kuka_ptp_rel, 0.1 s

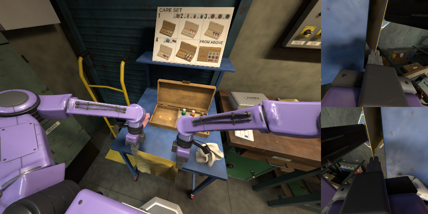R joints 132 5 46 110 -7 -68 -16, 318 -14 877, -40 -1 -92, 92 2 -40, 2. L joints 125 56 47 127 -32 -96 -4, 318 208 880, -40 -1 -92, -92 -1 40, 2. Torso joints 690. Base. Camera 130 22 1411, 69 20 -69, 27 -96 0

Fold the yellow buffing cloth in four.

R: PTP_REL {A1 -0.94, A2 -0.19, A3 -0.33, A4 -1.62, A5 0.27, A6 -0.95, A7 -0.44}
R: GRIP(0.0)
L: PTP_REL {A1 -0.99, A2 -1.35, A3 0.16, A4 -2.22, A5 0.57, A6 -0.06, A7 -1.16}
L: GRIP(0.0)
